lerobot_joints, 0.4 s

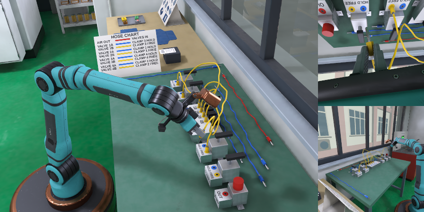R joints 11 8 83 30 66 -59, 833 -54 232, 48 36 -80, -64 76 -5, 13. Base. Camera 1058 -992 1001, -32 77 -55, 94 34 -7
{"j1.pos": 11.4, "j2.pos": 7.8, "j3.pos": 82.6, "j4.pos": 29.5, "j5.pos": 65.6, "j6.pos": -59.1, "grip.pos": 12, "forward.pos": 0.0, "left.pos": 0.0, "turn_left.pos": 0.0}

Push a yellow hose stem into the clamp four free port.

{"j1.pos": 14.1, "j2.pos": 9.3, "j3.pos": 96.3, "j4.pos": 62.8, "j5.pos": 42.8, "j6.pos": -81.8, "grip.pos": 0, "forward.pos": 0.0, "left.pos": -0.1, "turn_left.pos": 0.0}
